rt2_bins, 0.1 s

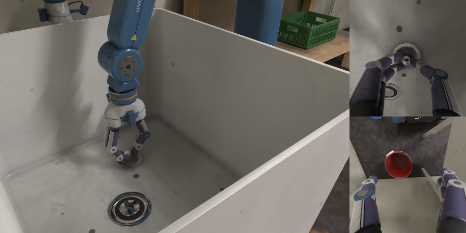R 550 -145 174, 0 -1 -100, 1 100 -1, 126, tips 0 -75 146, 12 74 147, -12 74 147. L 547 173 28, 0 0 -100, -99 13 0, 12, tips 0 14 145, 12 -17 147, -12 -12 146. Camera 818 691 502, -52 -66 -54, -79 62 1

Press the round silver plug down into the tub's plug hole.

0 128 128 128 128 128 128 0 128 128 128 128 128 128 128 128 128 128 128 129 128 128 128 255 128 126 127 128 130 127 128 130 127
